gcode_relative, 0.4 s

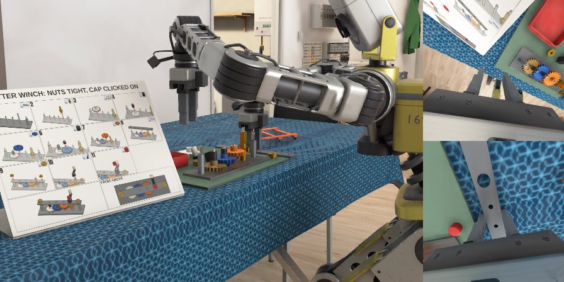R 445 -235 14, -1 0 -100, -22 -97 1, 36. L 441 257 180, 1 0 -100, 4 -100 0, 41. Base. Camera -129 1415 367, 40 -90 -19, -92 -40 0

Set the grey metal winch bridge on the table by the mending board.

T1 G91 G1 X0.2 Y-0.2 Z-3.6 A0.0 B-0.2 C0.1 S50.5
